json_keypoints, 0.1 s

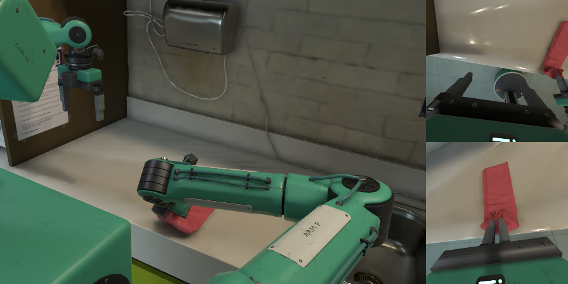R 544 21 80, 62 15 -77, 3 -99 -17, 9. L 572 343 262, 0 0 -100, 0 -100 0, 110. Camera -79 -339 606, 83 36 -42, 43 -90 8
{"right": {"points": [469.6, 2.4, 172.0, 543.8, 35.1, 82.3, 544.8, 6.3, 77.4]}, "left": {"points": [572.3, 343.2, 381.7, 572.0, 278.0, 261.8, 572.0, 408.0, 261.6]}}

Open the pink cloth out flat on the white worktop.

{"right": {"points": [445.5, -0.1, 138.3, 524.2, 33.6, 53.2, 525.4, 7.5, 48.1]}, "left": {"points": [571.9, 342.9, 381.7, 571.8, 277.9, 261.7, 571.8, 407.9, 261.7]}}
